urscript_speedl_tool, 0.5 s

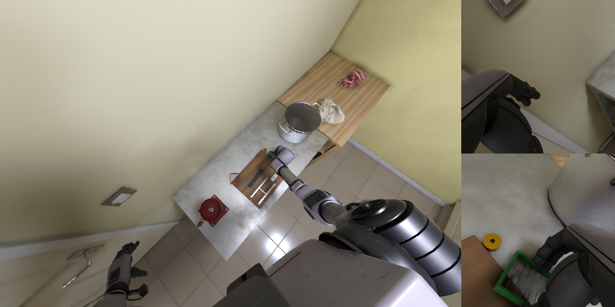R 306 981 362, -11 99 -11, 41 15 90, 52, tips 14 11 124, 23 78 125, 5 79 125, -12 41 58, -27 37 54. L -365 725 -171, 0 100 0, 53 0 -85, 96, tips 15 12 123, 26 -105 124, 5 -106 125, -16 -106 122, -40 -102 103. Base. Head -32 69. Camera 1005, 0 93 36, 100 0 0

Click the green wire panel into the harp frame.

speedl(in_tool([-0.002, -0.120, -0.084, -0.07, -0.13, -0.80]), a=5) # right
rq_move(155) # right
set_thumb([0.000, -0.010, 0.003]) # right
set_index([0.000, 0.006, 0.001]) # right
set_middle([0.000, 0.003, 0.002]) # right
set_ring([0.000, 0.001, -0.002]) # right
set_little([0.000, 0.002, -0.002]) # right
speedl(in_tool([0.000, 0.000, 0.000, 0.00, 0.00, 0.00]), a=5) # left
rq_move(0) # left
set_thumb([0.000, 0.000, 0.000]) # left
set_index([0.000, 0.000, 0.000]) # left
set_middle([0.000, 0.000, 0.000]) # left
set_ring([0.000, 0.000, 0.000]) # left
set_little([0.000, 0.000, 0.000]) # left
set_base([0.000, 0.000, 0.000])
set_head([0.00, 0.00])
